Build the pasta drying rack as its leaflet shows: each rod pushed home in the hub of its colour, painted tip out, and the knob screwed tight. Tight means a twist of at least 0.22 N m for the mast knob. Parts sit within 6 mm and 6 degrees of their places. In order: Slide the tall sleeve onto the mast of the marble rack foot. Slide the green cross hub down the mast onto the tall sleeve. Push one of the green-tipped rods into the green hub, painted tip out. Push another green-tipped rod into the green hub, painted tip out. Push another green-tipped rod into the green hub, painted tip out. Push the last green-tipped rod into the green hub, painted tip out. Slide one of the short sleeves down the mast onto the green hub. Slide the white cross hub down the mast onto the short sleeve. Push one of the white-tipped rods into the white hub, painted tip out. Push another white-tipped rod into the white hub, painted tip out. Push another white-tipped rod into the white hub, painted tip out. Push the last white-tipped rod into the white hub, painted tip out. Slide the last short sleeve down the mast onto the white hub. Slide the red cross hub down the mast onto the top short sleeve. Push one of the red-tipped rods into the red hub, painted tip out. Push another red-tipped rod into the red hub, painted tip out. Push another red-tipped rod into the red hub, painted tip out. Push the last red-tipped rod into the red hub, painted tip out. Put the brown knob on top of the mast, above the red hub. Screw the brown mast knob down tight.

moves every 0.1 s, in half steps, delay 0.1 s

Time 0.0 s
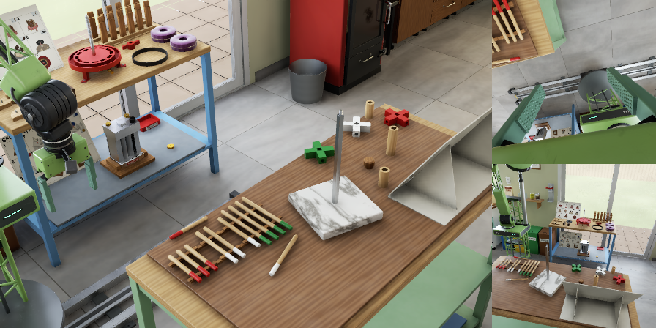C536 R390720524500600500430500428104e309587567

hold
B500501500
B500504499
B500508498
B500512498
B500516497
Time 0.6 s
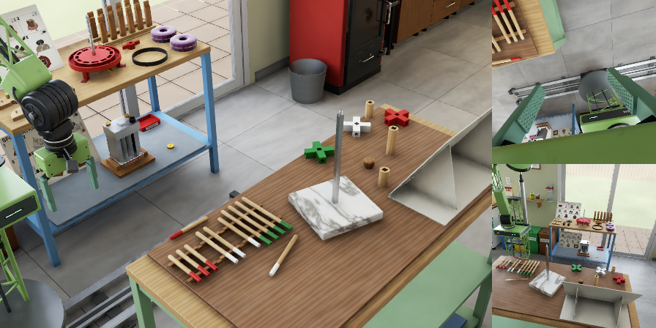C536 R391720525500600500430500429104e311587569

B501521496
B501525495
B500528495
B500531494
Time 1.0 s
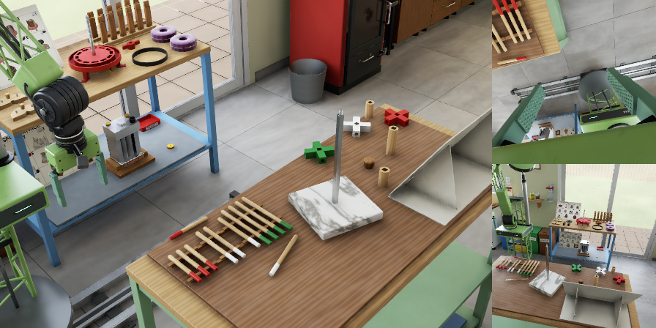C536 R396720529500600500429500429104e316587574

B500535493
B500539492
B500543492
B499546492
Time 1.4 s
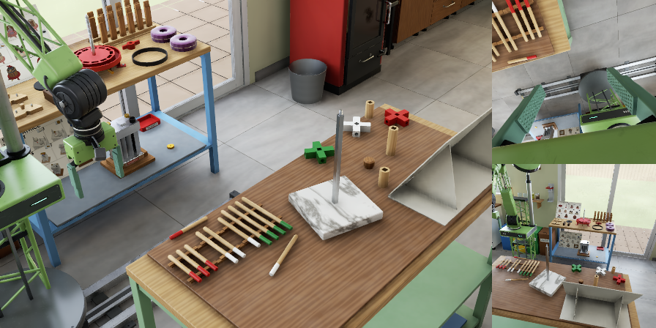C536 R406720538500600500427500431104e329587586

B498549491
B499551490
B499554489
B497557489
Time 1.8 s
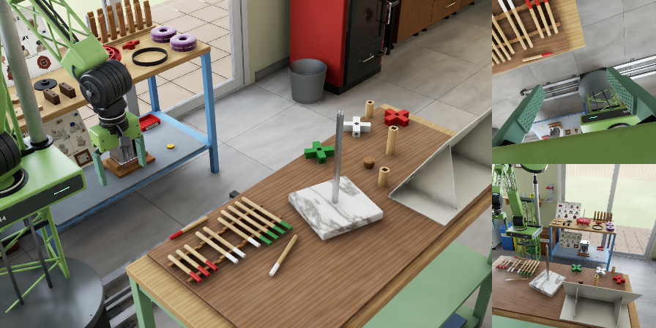C536 R420720549500600500426500433104e344587600

B496560489
B496562488
B496564487
B495566487
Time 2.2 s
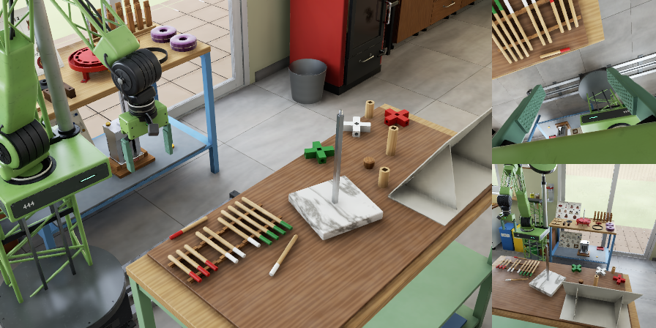C536 R435720564500600500423500436104e361587617

B494567487
B493569487
B492570487
B492571487
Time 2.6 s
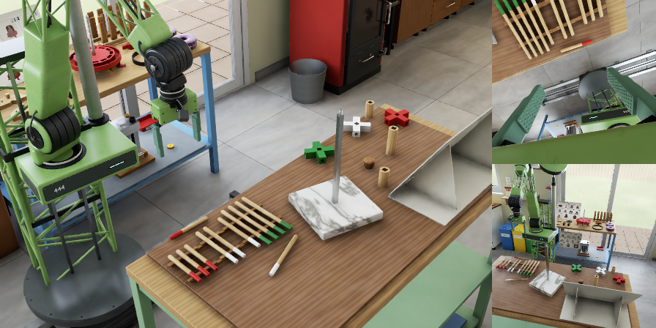C536 R452720580500600500421500439104e381587637

B491571486
B490572486
B490572486
B488572486
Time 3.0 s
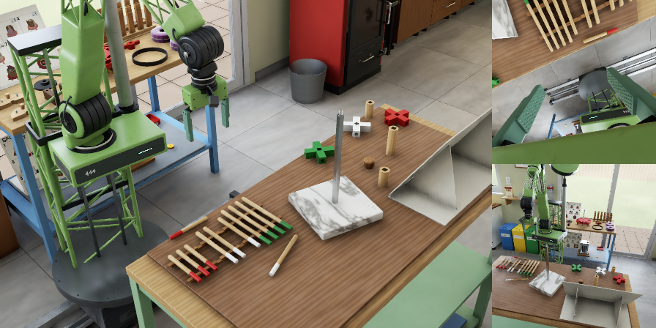C536 R468720595500600500419500442104e397587652

B487571486
B488571487
B487570487
B485569486
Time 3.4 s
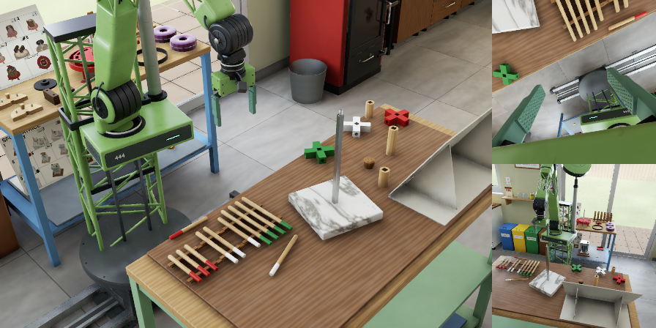C536 R487720612500600500416500445104e417587672

B485568486
B486566487
B485564488
B484562488
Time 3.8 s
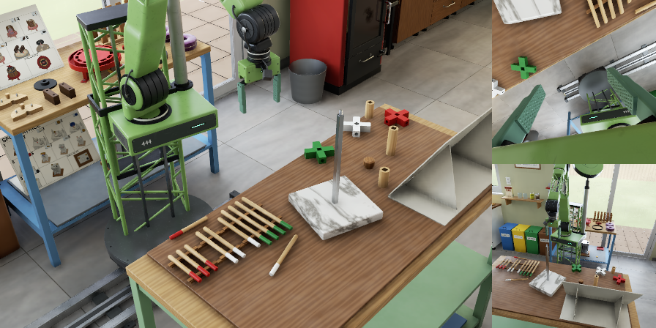C536 R506720630500600500414500449104e442587696

B485560488
B485558489
B484555489
B485553489
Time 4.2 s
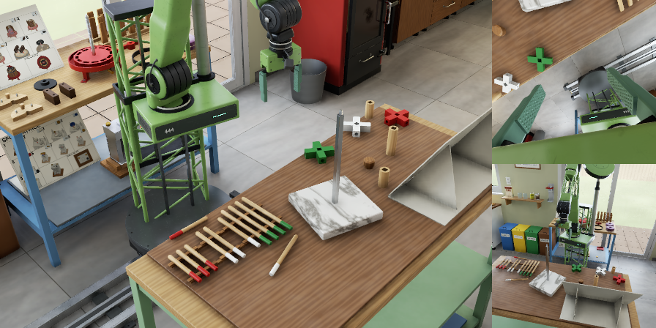C536 R520720644500600500412500452104e455587709

B486550490
B486547491
B486543491
B487540492
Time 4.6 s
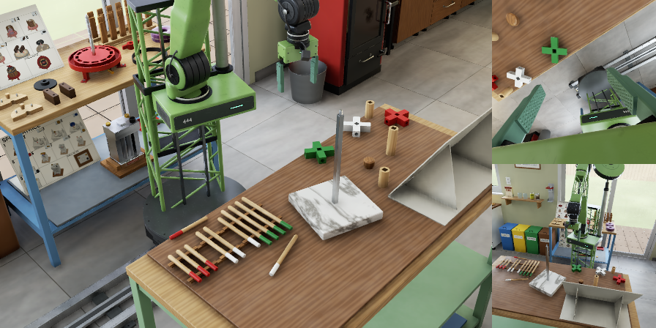C536 R532720657500600500411500455104e470587724

B488537493
B489534493
B490530494
B491526495
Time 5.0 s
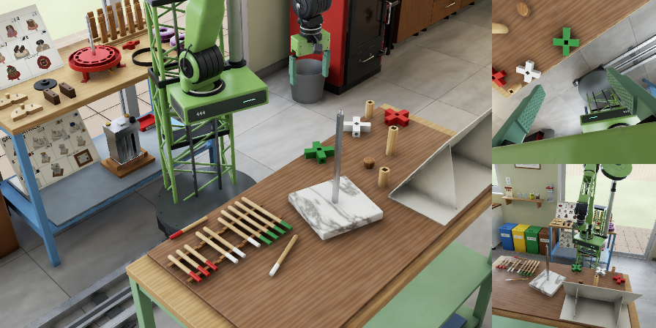C536 R543720667500600500410500457104e483587737

B492523495
B493519496
B496512497
B499505498
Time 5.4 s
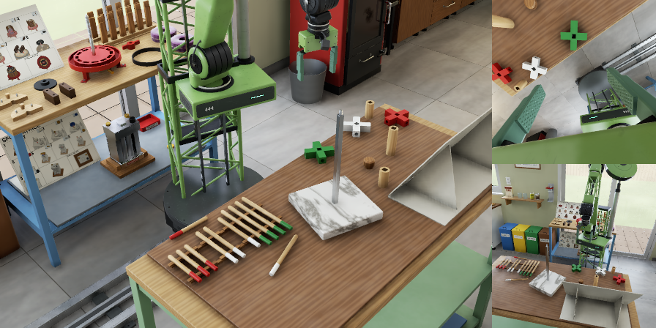C536 R548720673500600500409500458104e489587743

B500500498
hold
hold
hold
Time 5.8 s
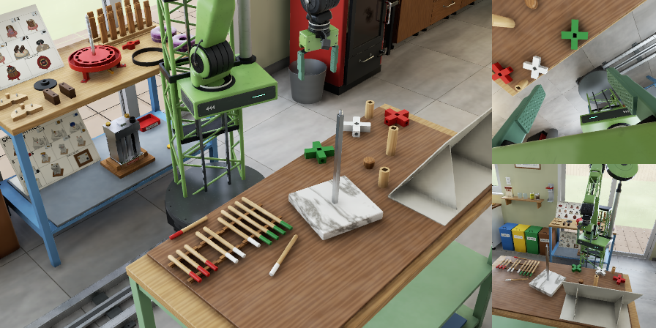C536 R548720673500600500409500459104e488587743

hold
hold
R503502499
R513508498503494499500
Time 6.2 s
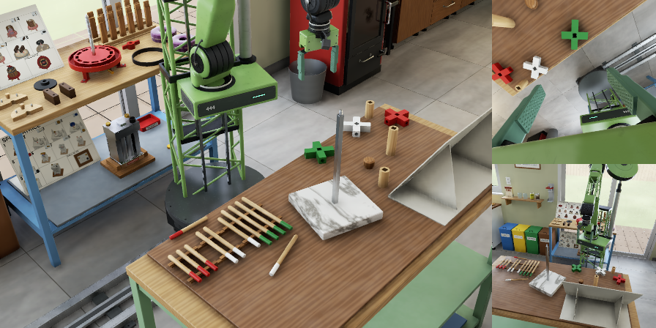C536 R548720673500600500409500459104e489587743

R527516496506484496495
R546530496511470491500
R558538496516456484485
R565542494517448480500
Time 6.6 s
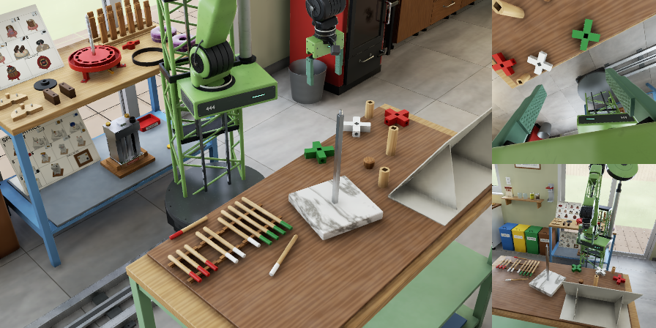C536 R556724672504600506417507444097e493589738

R563540495516448476484
R563540495513448473500
R561538493510448470486
R560534490506450468500
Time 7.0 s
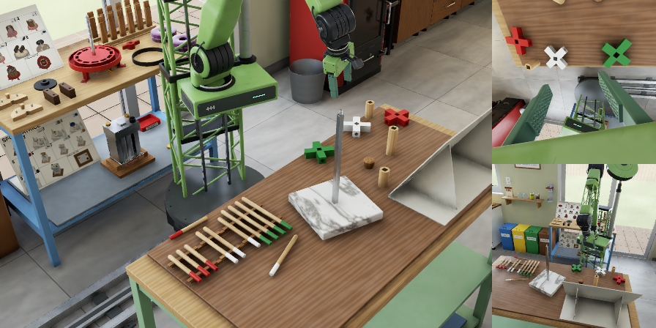C536 R571734671518596523453529417069e504596722

R559534486503452465500
R559532486502454463490
R561532482498456461500
R560532478494458460492
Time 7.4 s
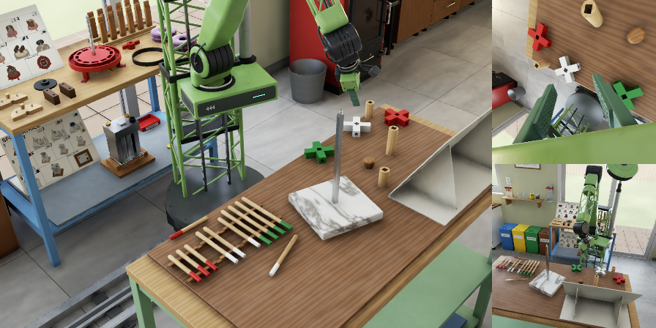C536 R582740668531590532488537408056e510602714

R559532475490460459500
R558532473487462458500
R559534469483464456500
R558536466481466456500
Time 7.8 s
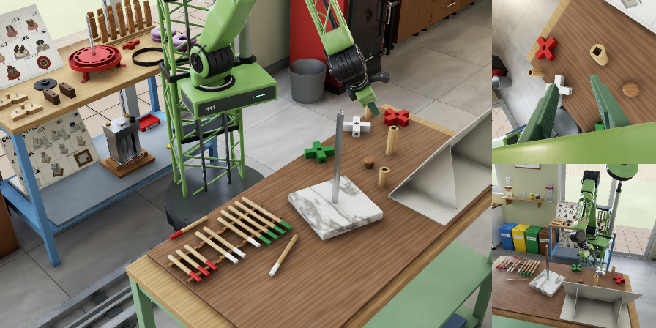C536 R597748662548580537531524408050e519612700

R549536468481472462500
R540532473481478468500
R529526482487486477500
R518522489492494487500
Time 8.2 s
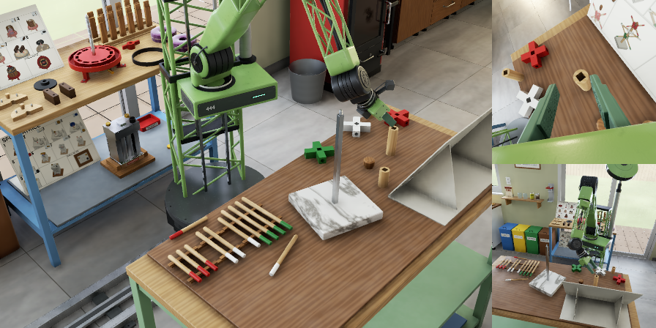C536 R606756656559572537550503413050e524620691

R508512496496498494500
hold
hold
hold
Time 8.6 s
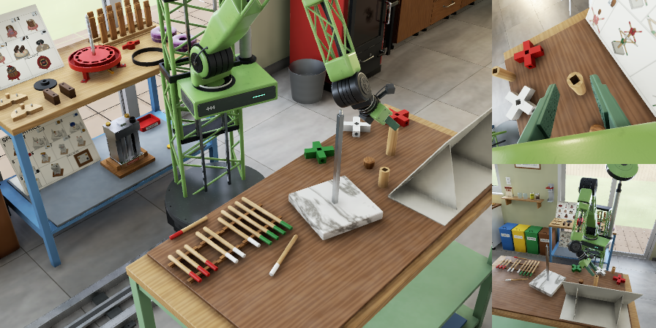C536 R607757656561571536551500414050e525622690

R506516502
R513534506
R520550511
R522554511
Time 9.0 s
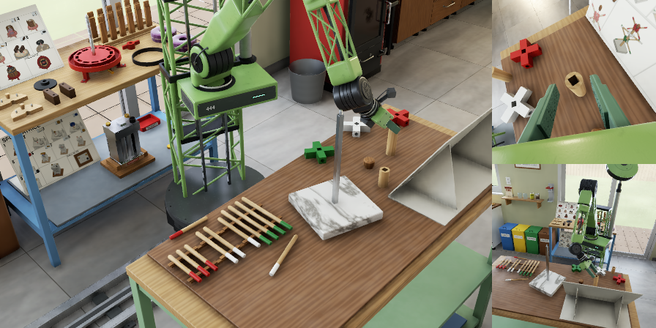C536 R609763657561571536551500414050e529625688

R518548508
R512536508
R508526507
R509524505
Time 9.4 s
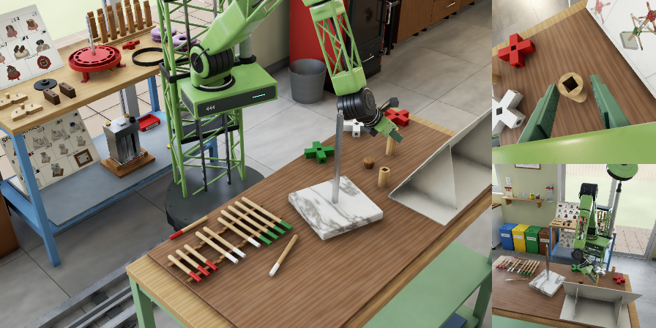C536 R612771659561571536551500414050e533630685

R506512502
hold
hold
R500500500500500500460
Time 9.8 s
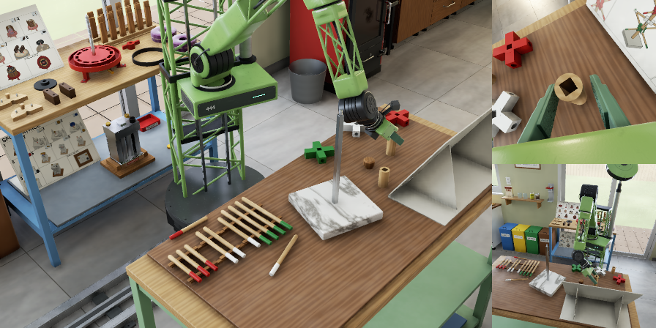C536 R613774659561571536551500414050e535632684

R500500500500500500460
R500500500500500500460
R500500500500500500462
hold
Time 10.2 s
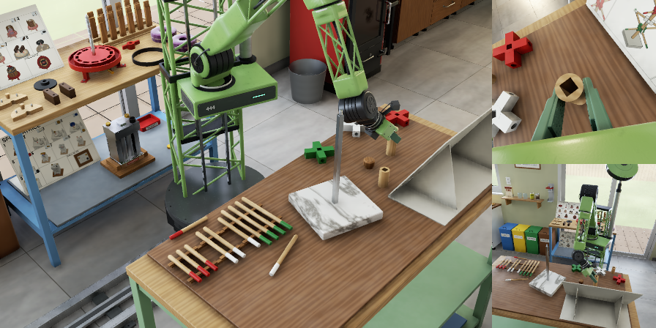C536 R613774659561571536551500414028e535632684

hold
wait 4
R500486500
R499468496
R499440478501502498500
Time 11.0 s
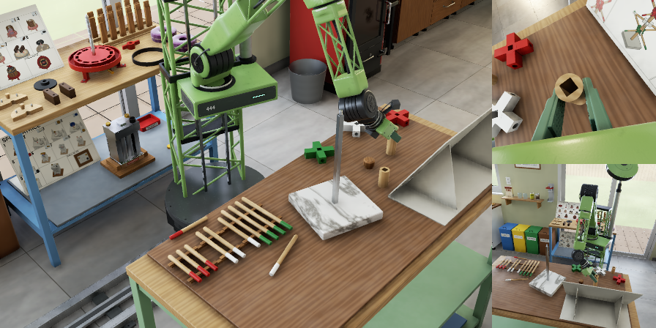C536 R613770659561571536551500414028e534630686

R497422457501506496500
R493410439501508496500
R488404429501510496500
R481406424501510496500
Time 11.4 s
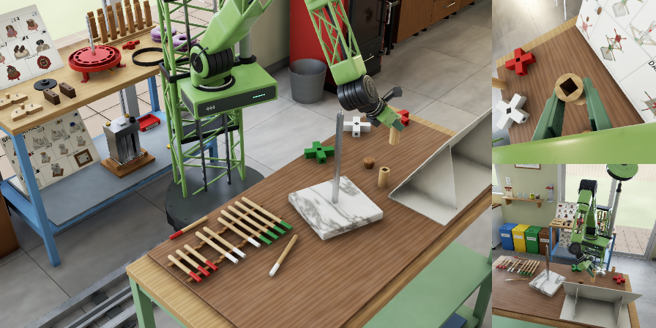C536 R612754649564569534547500412028e527624688

R475406424501510496500
R470408425501512498500
R466408425501512498500
R459410425501512498500
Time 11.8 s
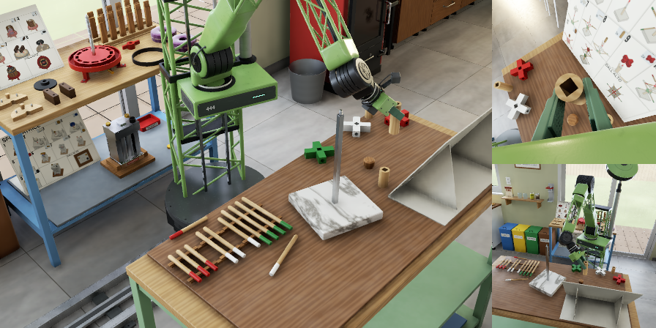C536 R605731630568568528538499408028e514617689

R454414424501512498500
R448414428500512500500
R445416431499514502500
R440420432499514502500
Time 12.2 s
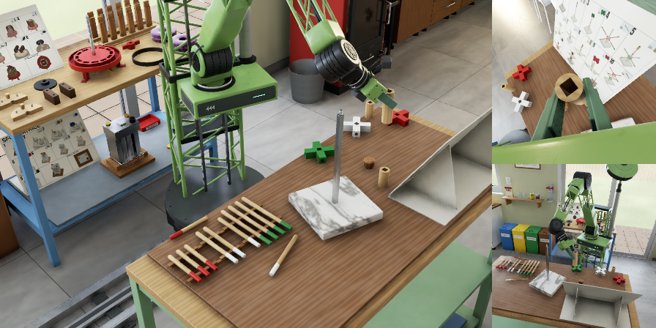C536 R594713614570568522529500404028e503612690

R434420432499514502500
R430424432499516502500
R425428435499516502500
R420432438499516502500
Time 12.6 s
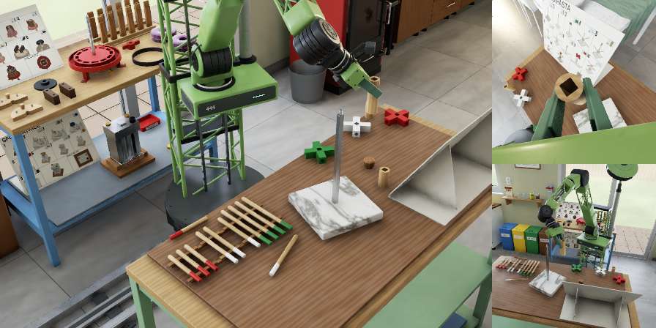C536 R581698602571569514520500402028e496610690

R419442439499516502500
R427458448499516502500
R439472456499512502500
R459492472499508502500
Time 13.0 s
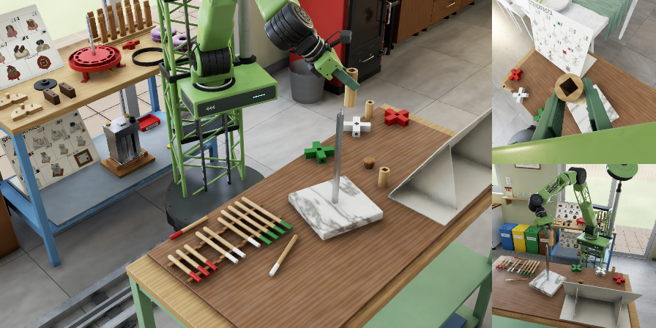C536 R563686589571570505508500400028e485607690

R476506484499506502500
R491506495
hold
hold
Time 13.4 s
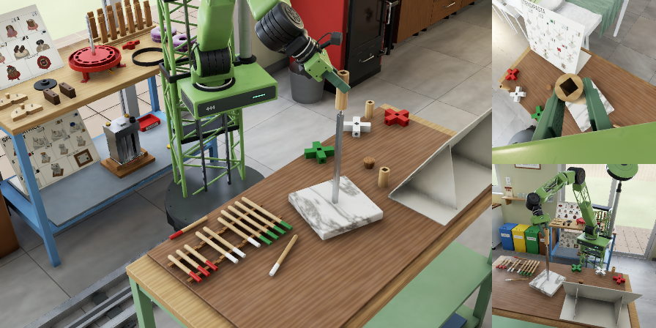C536 R559687586570571503505500400028e483607690

R500500500
R500502500
R499510497500504500500
R499520497500508500500
R501524498
R502526501
